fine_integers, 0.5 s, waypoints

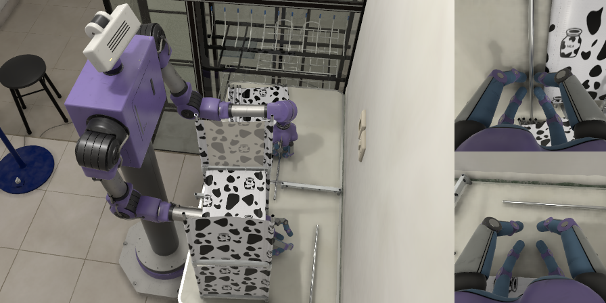R 628 -182 59, 73 16 -66, -35 -74 -57, 47, tips 0 -33 179, 33 0 179, 0 33 179, -33 0 179. L 558 279 23, 0 0 -100, -69 -72 0, 29, tips 0 24 179, 25 0 179, 0 -24 179, -25 0 179. Camera 632 -1008 1743, -15 58 -80, 98 19 -4
62806,-18227,5874,-24045,8064,-9782,4680,0,-3338,17898,3261,0,17863,-18,3302,17882,-3268,29,17886,55777,27867,2276,29122,-11712,21,2933,0,2445,17869,2467,23,17881,4,-2448,17883,-2469,20,17882

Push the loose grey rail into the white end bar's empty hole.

62792,-18243,5907,-24043,8056,-9780,4715,0,-3291,17818,3233,0,17856,-3,3314,17862,-3326,17,17889,55883,27926,1843,29140,-11727,66,3141,0,2551,17949,2498,17,17896,70,-2587,17949,-2498,13,17895
